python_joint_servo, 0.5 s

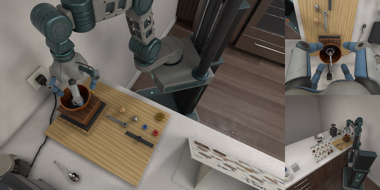R joints -21 -14 4 81 3 89 26, 515 262 1151, 8 5 -100, 99 9 8, 87, tips 0 -51 157, 55 0 158, 0 55 158, -54 0 158. Torso joints 580. Base. Camera 377 648 1699, -13 -49 -87, -97 24 1
arm.servo_j([-0.364, -0.244, 0.072, 1.414, 0.059, 1.559, 0.456])
arm.gripper.move(0.087)
arm.move_thumb(0.000, -0.051, 0.157)
arm.move_index(0.055, 0.000, 0.158)
arm.move_middle(0.000, 0.055, 0.158)
arm.move_ring(-0.054, 0.000, 0.158)
torso.move(0.580)
base.move(0.000, 0.000, 0.000)

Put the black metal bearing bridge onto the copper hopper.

arm.servo_j([-0.374, -0.527, -0.239, 2.022, 0.034, 1.014, 0.786])
arm.gripper.move(0.043)
arm.move_thumb(0.000, -0.028, 0.158)
arm.move_index(0.031, 0.000, 0.158)
arm.move_middle(0.000, 0.031, 0.158)
arm.move_ring(-0.030, 0.000, 0.158)
